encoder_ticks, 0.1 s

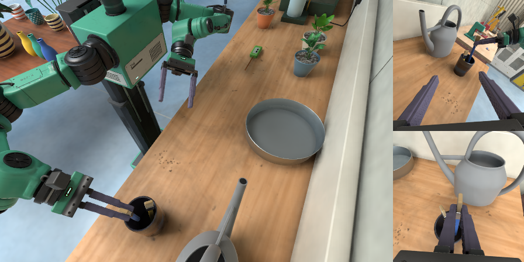R joints 88 121 -89 99 -53 52 -47, 406 -471 1117, 74 20 -64, 23 -97 -4, 9. L joints 68 33 -62 125 -116 49 51, 351 -155 1154, 32 -86 -40, -73 -50 48, 80. Torso joints 806. Camera 629 -470 1584, -33 47 -82, 88 48 -8
3055,3430,1039,3180,1444,2641,1513,9,2821,2426,1346,3466,724,2607,2625,80,806

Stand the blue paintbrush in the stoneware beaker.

3080,3436,933,3188,1453,2575,1453,0,2819,2427,1345,3466,722,2606,2625,80,807
